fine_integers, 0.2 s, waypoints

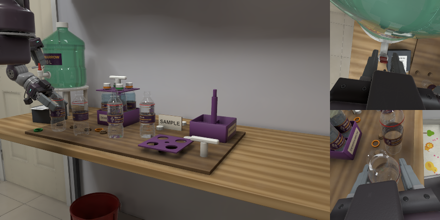R 369 -128 120, -2 -81 -59, -100 2 0, 60. L 629 131 283, 36 -12 -93, -29 -96 1, 30. Base. Camera -576 -764 315, 96 20 -20, 20 -98 0
36917,-12786,11959,16391,-16738,8289,6049,62868,13115,28296,29895,-4449,5859,2978,0,0,0

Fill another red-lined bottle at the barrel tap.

36904,-12803,11887,16367,-16714,8311,5765,62879,13111,28289,29899,-4452,5881,2978,-5,5,0
